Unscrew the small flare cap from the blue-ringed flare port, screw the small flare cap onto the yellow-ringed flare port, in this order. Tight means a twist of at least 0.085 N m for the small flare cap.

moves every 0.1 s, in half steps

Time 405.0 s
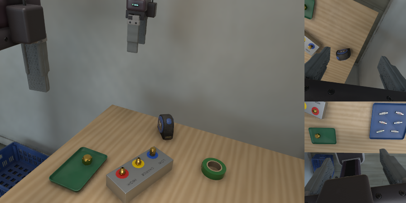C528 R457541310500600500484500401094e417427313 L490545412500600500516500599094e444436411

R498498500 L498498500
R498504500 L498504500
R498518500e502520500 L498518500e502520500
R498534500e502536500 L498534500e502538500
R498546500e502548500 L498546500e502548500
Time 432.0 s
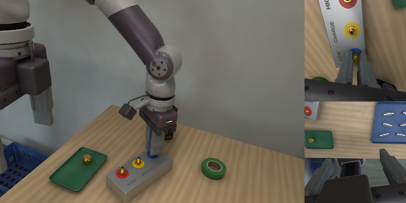C528 R457556310500600500484500401094e417442313 L508597360500600500442500582014e454500381

L498494502500378500500
L498494502500378500500
L498494502500378500500
L498494502502380500500
L498494502502378500500
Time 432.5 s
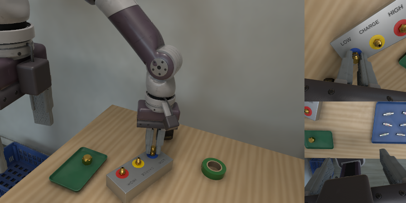C528 R457556310500600500484500401094e417442313 L508597360500600500401500483014e454500381

L498494502500382500500
L498494502500400500500
L498494502500420500500
L498494502500452500500
L498494502500478500512
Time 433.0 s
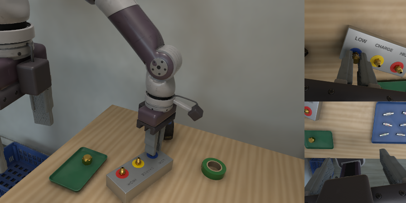C528 R457556310500600500484500401094e417442313 L508597360500600500444500417014e454500381

hold
hold
hold
hold
hold
hold
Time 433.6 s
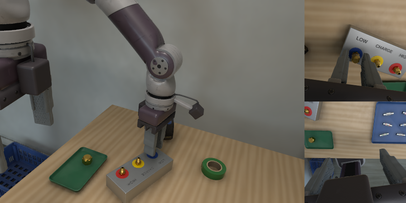C528 R457556310500600500484500401094e417442313 L508596360500600500446500416026e454500381

hold
L496500500
hold
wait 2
L498498500500550500500
L498498502500600500500
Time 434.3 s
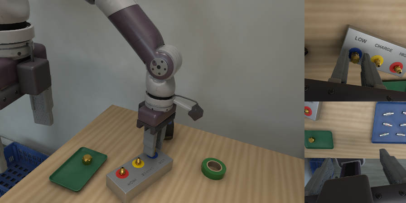C528 R457556310500600500484500401094e417442313 L508597360500600500436500423026e454500381

L498498502500620498500
L498498502500622498500
L498498502500622500500
L498498502500622500500
L498498502498622500500
